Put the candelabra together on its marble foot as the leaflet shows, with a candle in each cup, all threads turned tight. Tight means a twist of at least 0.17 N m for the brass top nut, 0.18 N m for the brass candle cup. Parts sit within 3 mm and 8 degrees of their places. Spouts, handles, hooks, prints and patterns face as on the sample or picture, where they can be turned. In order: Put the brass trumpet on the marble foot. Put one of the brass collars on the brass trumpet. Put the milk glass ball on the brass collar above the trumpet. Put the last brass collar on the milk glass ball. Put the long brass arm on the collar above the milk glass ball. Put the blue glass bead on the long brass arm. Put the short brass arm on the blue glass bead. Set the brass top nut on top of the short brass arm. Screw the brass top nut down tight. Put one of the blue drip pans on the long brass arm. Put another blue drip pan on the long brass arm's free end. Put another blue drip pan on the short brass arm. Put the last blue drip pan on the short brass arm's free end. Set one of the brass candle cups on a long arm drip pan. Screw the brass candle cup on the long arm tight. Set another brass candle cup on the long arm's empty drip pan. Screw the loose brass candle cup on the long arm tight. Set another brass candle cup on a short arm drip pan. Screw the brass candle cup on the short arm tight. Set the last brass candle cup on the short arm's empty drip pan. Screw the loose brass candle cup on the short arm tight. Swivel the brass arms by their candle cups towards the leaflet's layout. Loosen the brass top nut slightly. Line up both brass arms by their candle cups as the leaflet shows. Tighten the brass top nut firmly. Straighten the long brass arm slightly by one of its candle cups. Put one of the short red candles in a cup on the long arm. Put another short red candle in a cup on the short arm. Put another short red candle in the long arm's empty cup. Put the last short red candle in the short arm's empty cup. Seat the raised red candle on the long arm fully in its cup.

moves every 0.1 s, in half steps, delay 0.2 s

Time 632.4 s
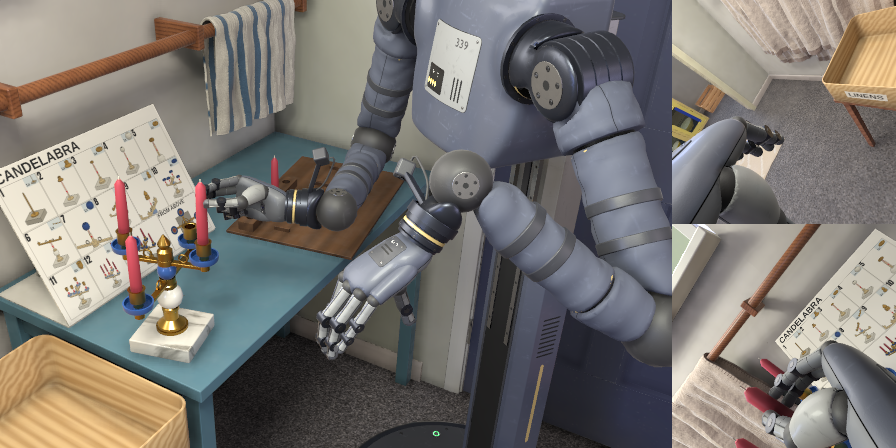C529 R451642521418499442443495582011t521533624i524560625m506560626r490543556l478542551e524649603 L516639433500600500591500541096t515512623i521395624m504393625r487393622l472396602e605632429

R498500502500494500500
R496500504500488500500
R496502506500482500500
R496502506500478500500
R496502506500478500500
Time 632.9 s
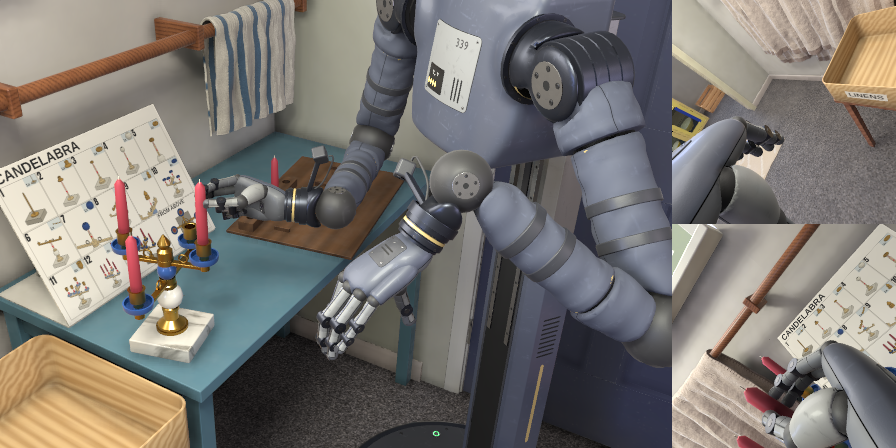C529 R451642521421499439439495579011t520533624i524559625m506560626r490543556l478542551e523648605 L516639433500600500591500541096t515512623i521395624m504393625r487393622l472396602e605632429

R496502506500478500500
R496502504500476498500
R496504504500478498500
R496504504500480500500
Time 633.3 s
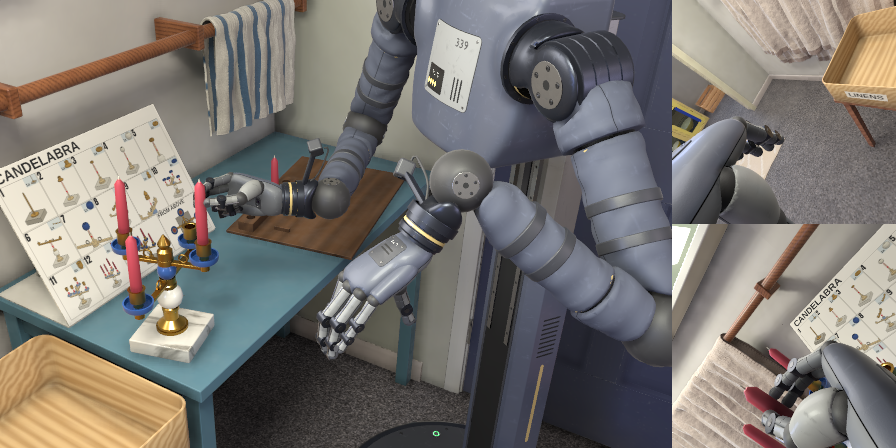C529 R450642521430498428428495570011t521533624i524559625m506560626r490543556l478542551e520643615 L516639433500600500591500541096t515512623i521395624m504393625r487393622l472396602e605632429

R496504502500482500500
R498504500500488500500
Rt500510497i498494498
Rt498506499i498496499m500498499r500500501
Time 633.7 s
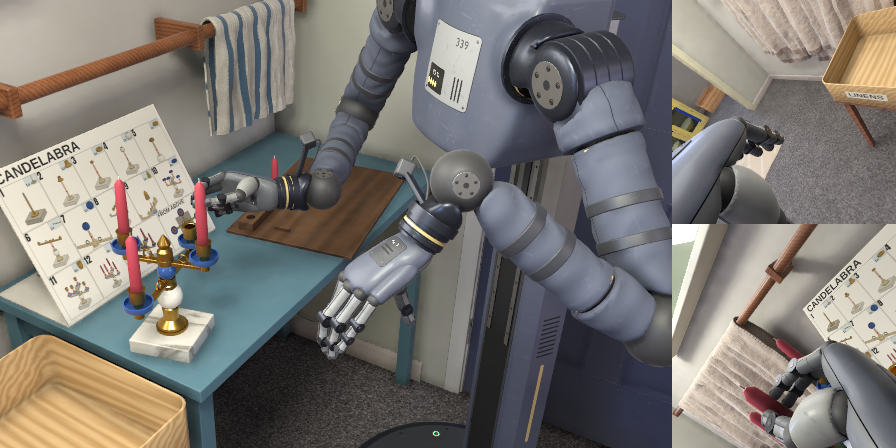C529 R450642522444498417417495556011t521533624i524559625m506559625r490543556l478542551e515638623 L516639433500600500591500541096t515512623i521395624m504393625r487393622l472396602e605632429

Rr500499502l500499502
hold
R500500500
R500498500r500499501
R500498500i500495499m500496499l501500501
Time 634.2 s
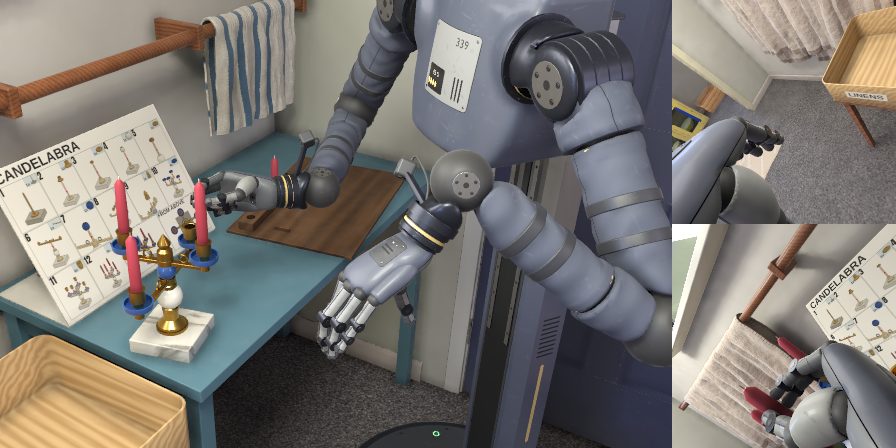C529 R450642522446498416416495554011t521534624i523560626m506560625r490542558l478541553e515637624 L516639434500600500591500541096t515512623i521395624m504393625r487393622l472396602e605632429

Rr500500501
hold
Rt499507498m500497499
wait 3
R502500498
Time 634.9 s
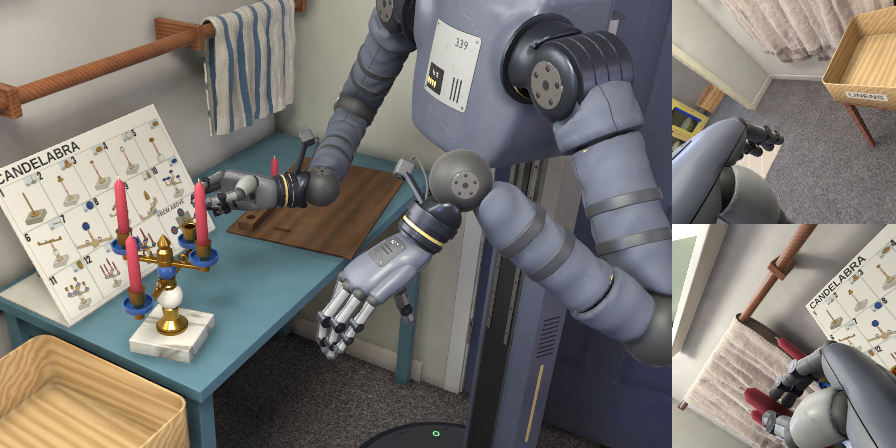C529 R450642522446499416416495554011t520533624i524559626m506559626r490542559l479541554e515637624 L516639433500600500591500541096t515512623i521395624m504393625r487393622l472396602e605632429

hold
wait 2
Rt500503499i500498499m500498499
Rt501500500i500501500m500499500
Rt500499500i500502500m500502500
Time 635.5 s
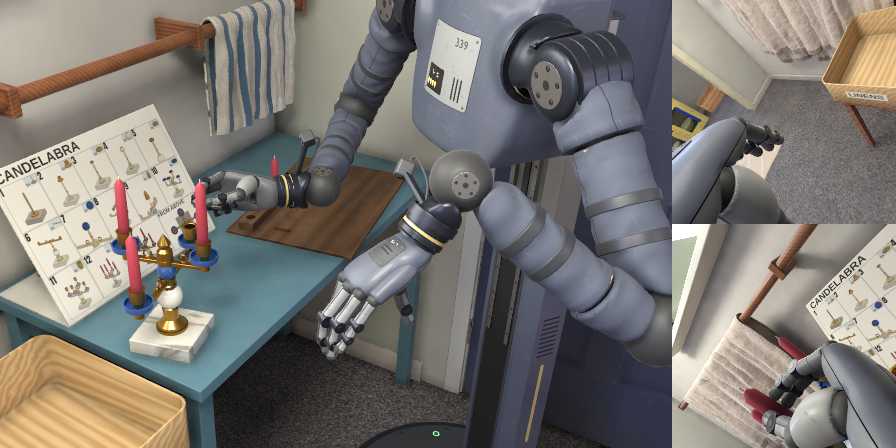C529 R450642522446499416416495554010t520533624i524559626m506559626r490542559l479541554e515637624 L516639433500600500591500541096t515512623i521395624m504393625r487393622l472396602e605632429

Rt500498500i500503500m500503500
Rt500498500m500503500
Rt499498500i500502500m500503500
Rt497500500i500502500m500501500r500499503l500500502
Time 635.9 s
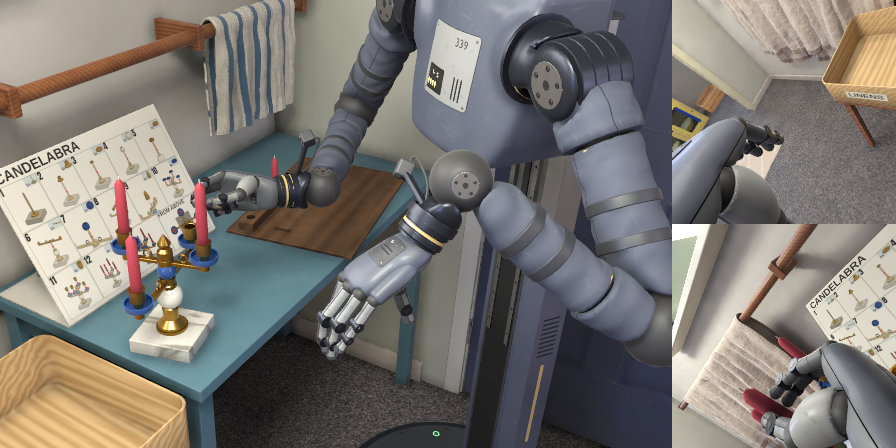C529 R450642522446499416416495554015t520531624i524561626m506561626r490542559l479541554e515637624 L516639433500600500591500541096t515512623i521395624m504393625r487393622l472396602e605632429

R498500500r500498503
R498500498500500498500t497501500r500498504
R498500496498500496500t498500500r500499503l500500502
hold
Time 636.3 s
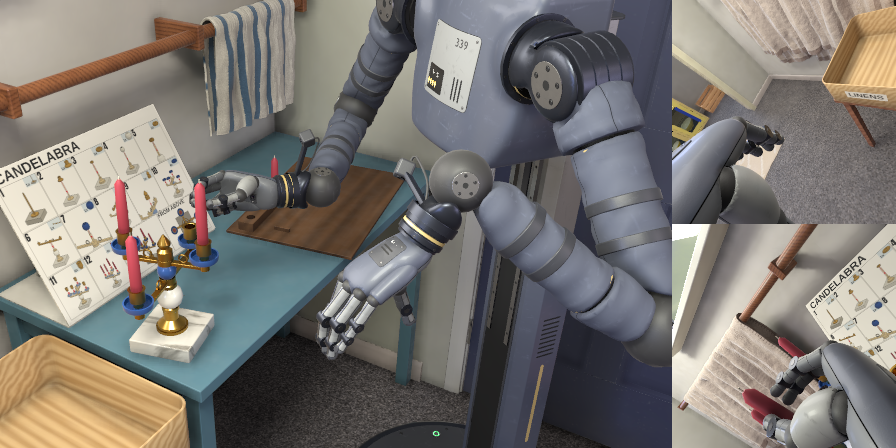C529 R450642522446499416416495554017t517531624i524563626m506563626r490540562l478541556e515637624 L516639433500600500591500541096t515512623i521395624m504393625r487393622l472396602e605632429

R500498500498500498500
Rr500501501l500499501
R500500500r500501501
hold
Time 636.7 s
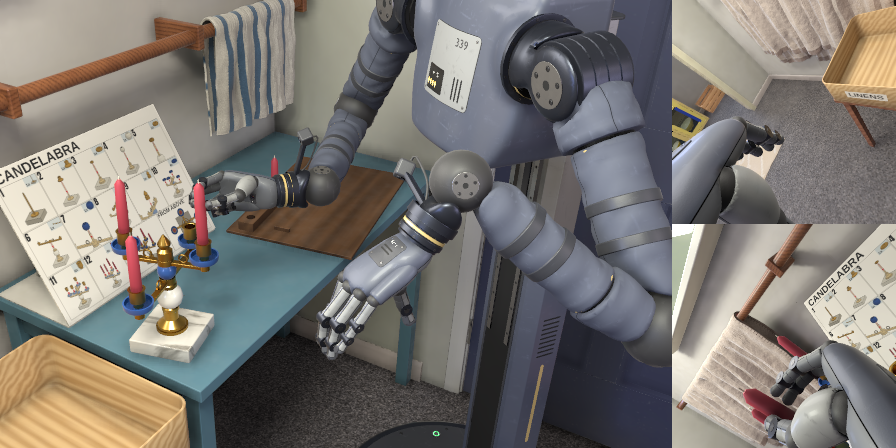C529 R450642521446499416416498554017t516531624i524563626m506563626r490540564l478541557e515638623 L516639433500600500591500541096t515512623i521395624m504393625r487393622l472396602e605632429

Ri500499500r500500501l500500501
Rt499498500i500501500m500502500
Rl501500501
Ri500502500l501499501
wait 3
Rt500496500i500504500m500504500
hold
hold
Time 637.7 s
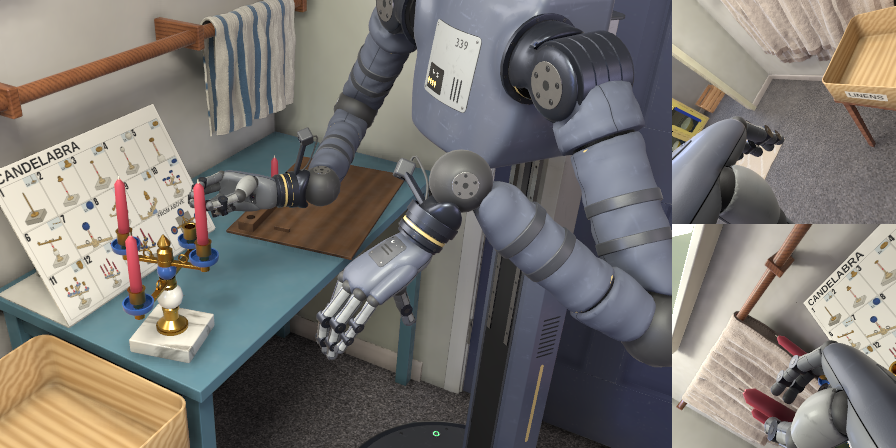C529 R450642521446499416416498554021t515529625i524565626m506565626r490540566l479539560e515638623 L516639433500600500591500541096t515512623i521395624m504393625r487393622l472396602e605632429

hold
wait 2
R500500498
R498500496
R496500494502500500500
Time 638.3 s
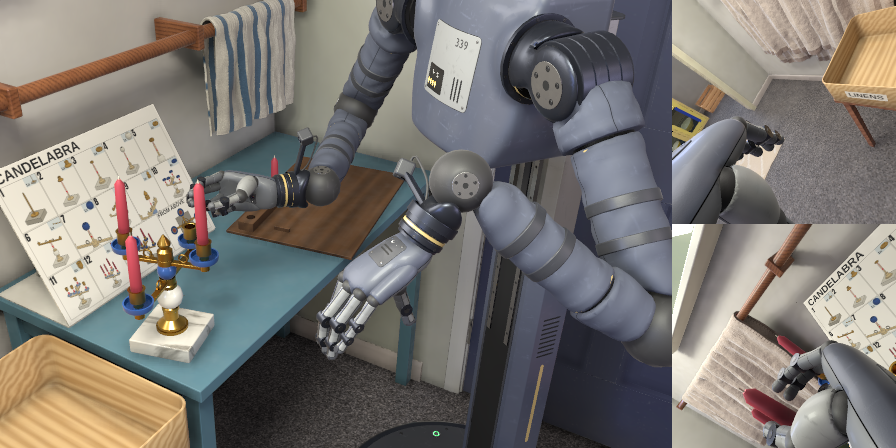C529 R450642521446499416416498554029t515525625i524569626m506569626r490540566l479539560e515638623 L516639433500600500591500541096t515512623i521395624m504393625r487393622l472396602e605632429

R496498494506500500500
R496498494508500501500
hold
R500500500
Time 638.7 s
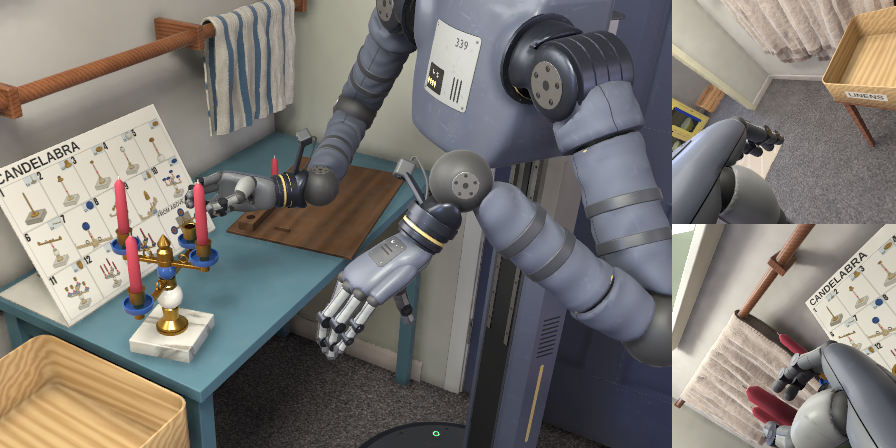C529 R449642520446501416416496554029t515525625i524569626m506569626r490540566l479539560e515638622 L516639433500600500591500541096t515512623i521395624m504393625r487393622l472396602e605632429

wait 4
R500500502
hold
hold
hold
Rt500507500i500494500m500494500
hold
Rt500506500i500494500m500494500
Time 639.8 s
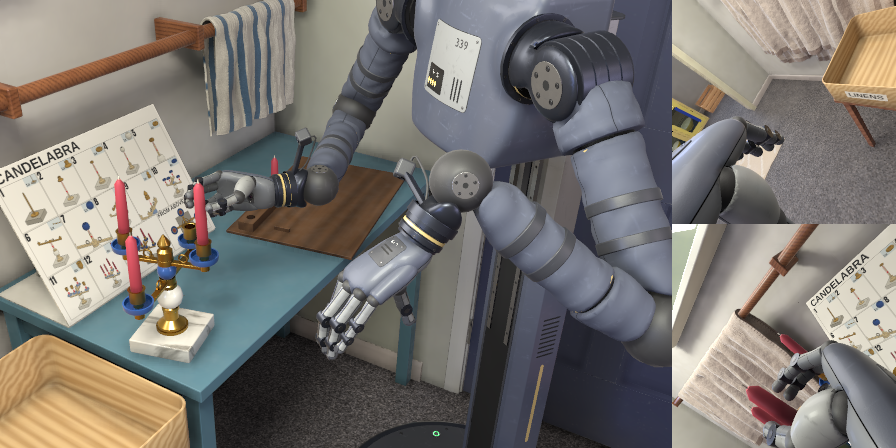C529 R449642520446502416416495554029t515525625i524569626m506569626r490540566l479539560e514638622 L516639433500600500591500541096t515512623i521395624m504393625r487393622l472396602e605632429

Rt500505500i500494500m500494500
Rt500500499i500494500m500494500
Rt501507498i499496499m500496498
Rt502522492i498491496m499491495r500500498l500500498
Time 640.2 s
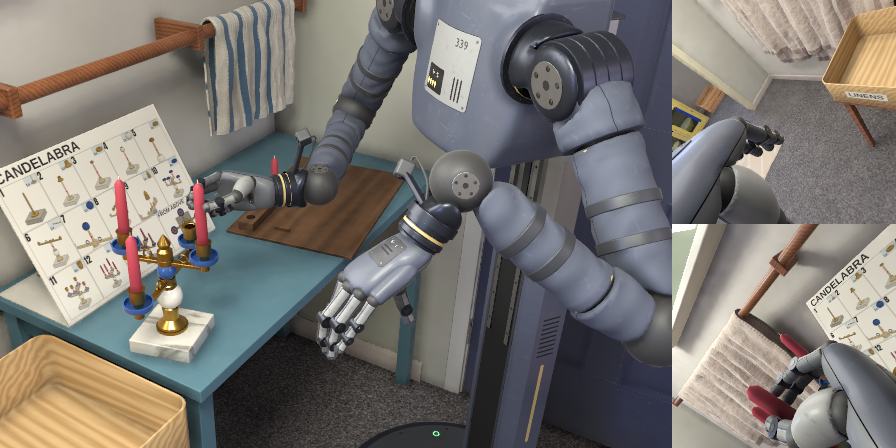C529 R449642520446502416416495554016t515531625i524562626m506562626r490540566l479539560e514638622 L516639433500600500591500541096t515512623i521395624m504393625r487393622l472396602e605632429

Rt504536485i497486494m499486492r500500497
Rt505538482i497483493m499483491l501500497
Ri497482492r500500497
Rr500500497l501501497
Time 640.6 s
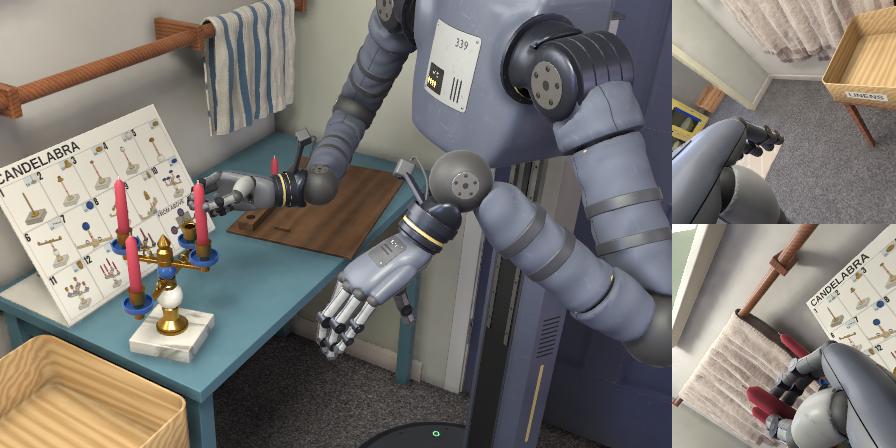C529 R449642520446502416416495554013t515532624i524560625m506560625r490540564l479539558e514638622 L516639433500600500591500541096t515512623i521395624m504393625r487393622l472396602e605632429

Rm498482491r500500497
Rr500500497l500500498
Rr500500497l500500498
hold
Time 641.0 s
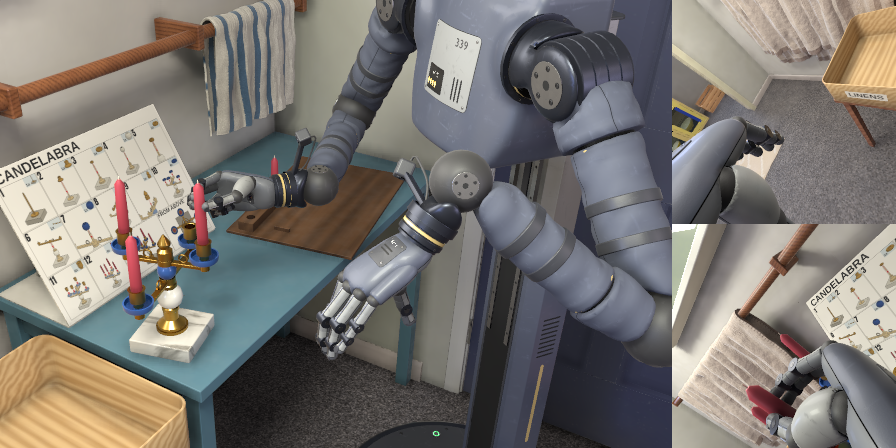C529 R449642520446502416416495554012t515533624i524560625m507560625r490540561l479540555e514638622 L516639433500600500591500541096t515512623i521395624m504393625r487393622l472396602e605632429

hold
R500502504496500500500i497481492r499501498l500501498
R502504504492500501500
R502506504
R502510502r500502499l500501499
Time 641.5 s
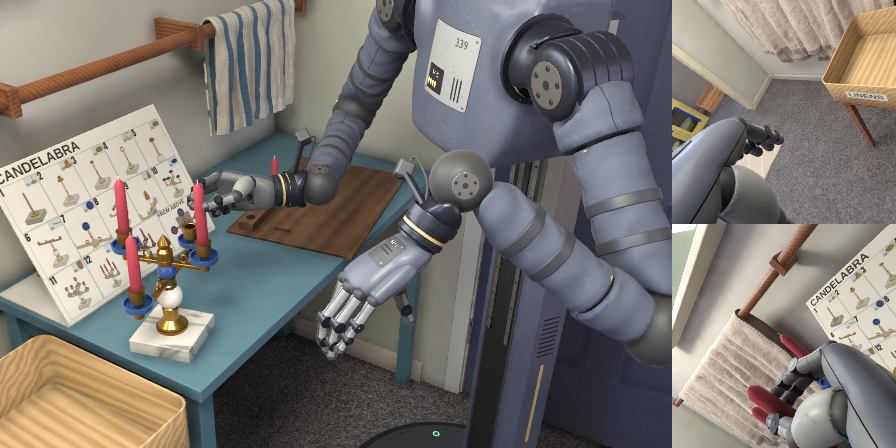C529 R449642520446501416416496554012t515533624i524560625m506560625r490540558l479540552e514638622 L516639433500600500591500541096t515512623i521395624m504393625r487393622l472396602e605632429

R502514502
R502518502
R500522500
R500524500t502535483r500501500e496500500
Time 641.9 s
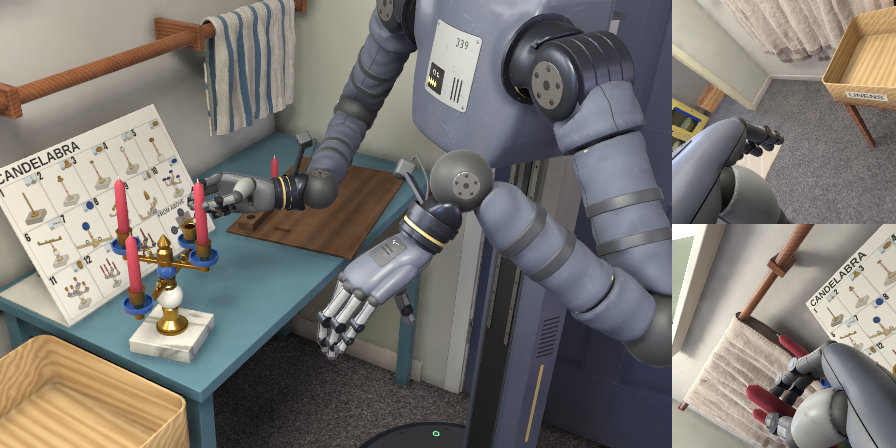C529 R449642520446498416416496554012t516533624i524560625m506560626r490542556l478542551e515638622 L516639433500600500591500541096t515512623i521395624m504393625r487393622l472396602e605632429

R500524500t503536482
hold
hold
hold
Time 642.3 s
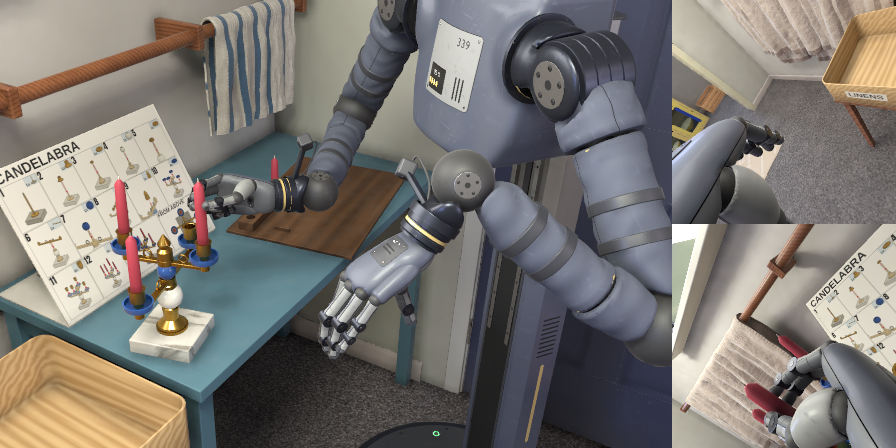C529 R449642520446497416416496555012t518534624i525561626m506560626r490543556l478542551e514638622 L516639434500600500591500541096t515512623i521395624m504393625r487393622l472396602e605632429

R502524500
R502526500
R502528500
R502530498
R502530498
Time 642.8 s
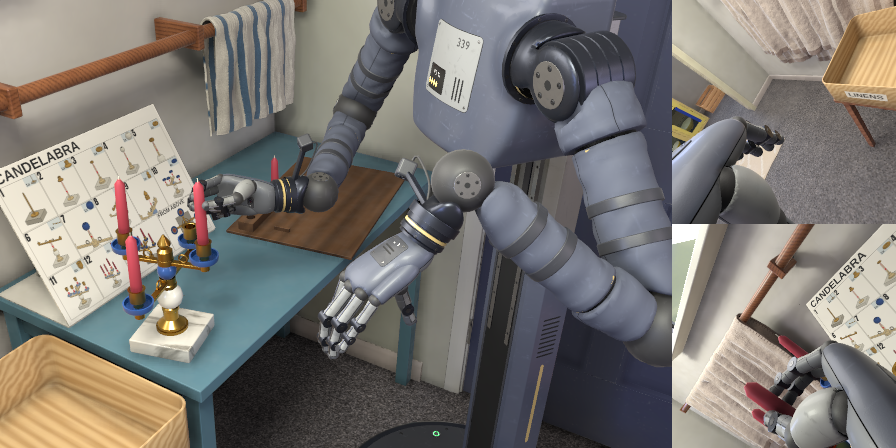C529 R449643520445497416416495555012t519534624i525561626m506561626r490543556l478542551e514638622 L516639434500600500591500541096t515512623i521395624m504393625r487393622l472396602e605632429

hold
hold
R500518498
R502510498
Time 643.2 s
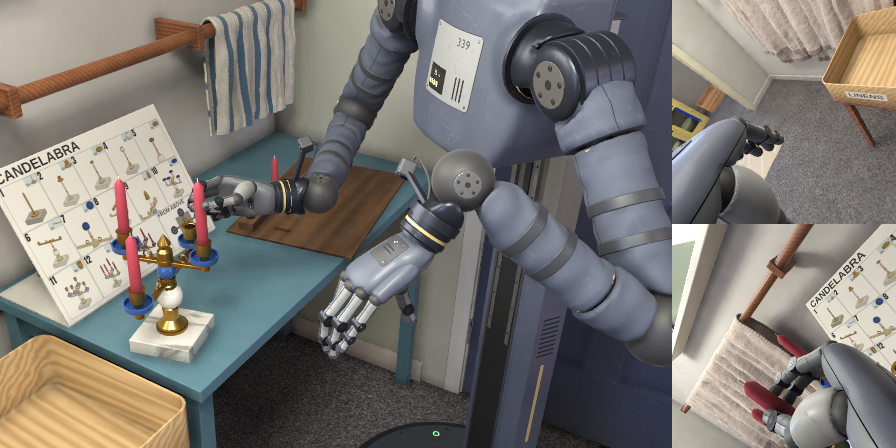C529 R449643520445496416416495555012t520535624i525562626m506561626r490543556l478542551e514638621 L516639434500600500591500541096t515512623i521395624m504393625r487393622l472396602e605632429

R502502498
R502498498
R502498498
R502498498
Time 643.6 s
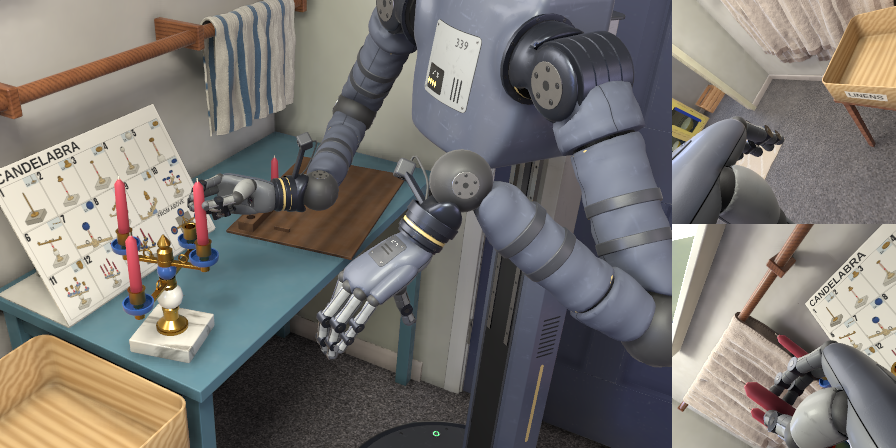C529 R449643520446498416416496555012t518534624i525561626m506561626r490543556l478542551e514638622 L516639433500600500591500541096t515512623i521395624m504393625r487393622l472396602e605632429

hold
hold
R500500500
hold
R500494500t503529487i497484494m500484492
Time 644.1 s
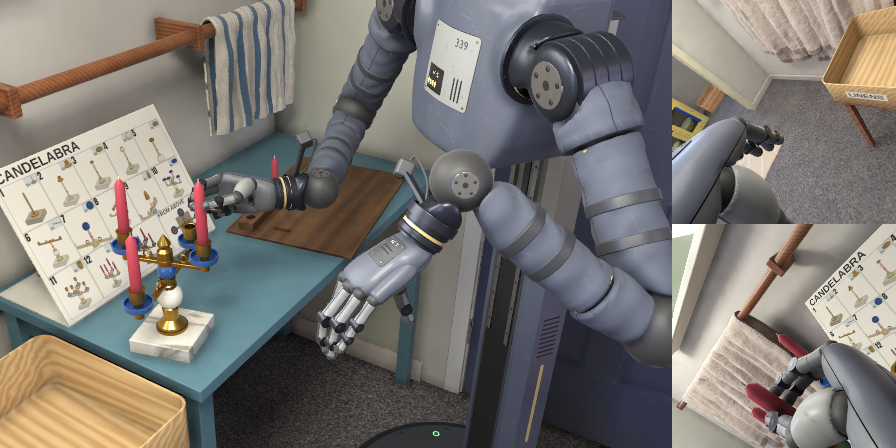C529 R449642520446499416416497554012t517534624i525561626m506561626r490543556l478542551e514638622 L516639433500600500591500541096t515512623i521395624m504393625r487393622l472396602e605632429

R500484500t503525490i497486495m500487493
R500478500498504500500t503521492i497488496m500488494
R502476498498510500500t502519493i498489496m499490495
R504484496500518500500t501518494i498490497m499491496
R504482496500526500500t500516495i498491497m499492497
